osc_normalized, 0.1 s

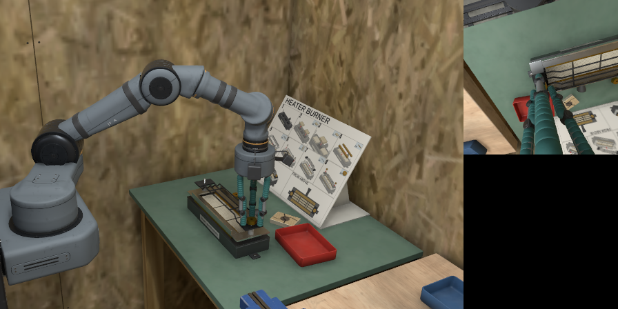R 560 -46 104, 1 0 -100, -47 88 -1, 34. Base. Camera -110 -1090 826, 46 79 -40, 87 -49 3

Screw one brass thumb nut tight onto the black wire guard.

[0.000, 0.000, 0.000, -0.002, -0.001, 0.360, 0.46, 0.000, 0.000, 0.000]
